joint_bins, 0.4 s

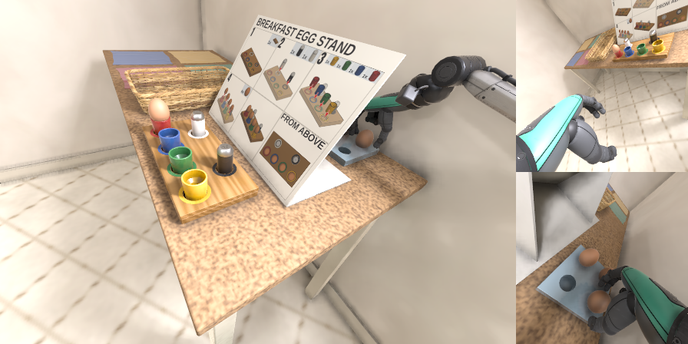R joints 111 78 -78 85 86 -64 -11, 628 -482 847, 3 -15 -99, 97 25 -1, 58, tips 15 10 125, 24 83 126, 7 82 125, -10 40 66, -22 39 59. L joints 136 104 -69 124 109 -92 7, 392 368 988, 1 -1 -100, -94 34 -1, 62, tips 15 -8 124, 24 -85 126, 6 -85 125, -10 -41 66, -22 -39 59. Torso joints 82. Base. Head -18 20. Camera 250 -29 1107, 71 -29 -65, -29 -95 11

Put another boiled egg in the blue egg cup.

126 129 127 129 128 131 128 154 128 128 128 128 128 128 128 128 128 128 128 128 128 128 128 128 128 128 128 128 128 128 166 128 128 128 128 128 128 128 128 128 128 128 128 128 128 128 128 128 128 128 128 128
